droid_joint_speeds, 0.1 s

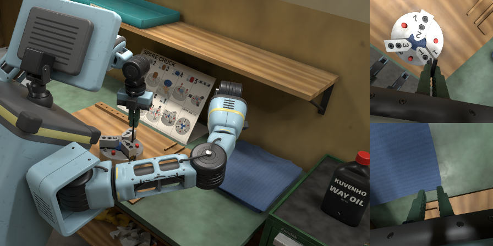R joints 131 42 -83 73 -87 106 -58, 600 -322 162, 0 -1 -100, -100 0 0, 22. L joints 169 -3 -118 86 142 -73 98, 438 -63 197, 3 2 -100, 50 -87 0, 6. Torso joints 355. Base. Camera -377 -901 893, 69 52 -50, 65 -75 11

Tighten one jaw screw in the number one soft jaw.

[0.04, 0.01, 0.01, 0.00, 0.01, 0.03, 0.00, 0.80, -0.16, 0.04, 0.23, -0.08, -0.23, -0.26, 1.15, 1.00, -0.016, 0.000, 0.000, 0.00]
